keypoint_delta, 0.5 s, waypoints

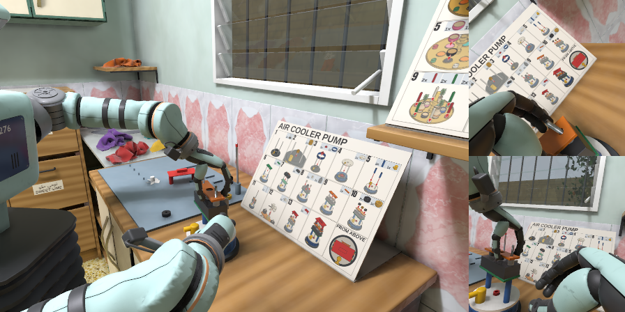R -47 299 451, -24 66 71, 70 -39 60, 12, tips 13 27 105, 18 51 106, 4 52 105. L -49 298 625, 5 100 -6, -91 2 -41, 40, tips 12 -13 105, 17 -65 105, 4 -66 106. Base. Camera 464, 0 32 95, 100 1 0

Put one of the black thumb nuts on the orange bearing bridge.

R501500500495501498501498503t500499500i500500500m499499500 L499442500498500498506500502t500501500i500500500m500500500
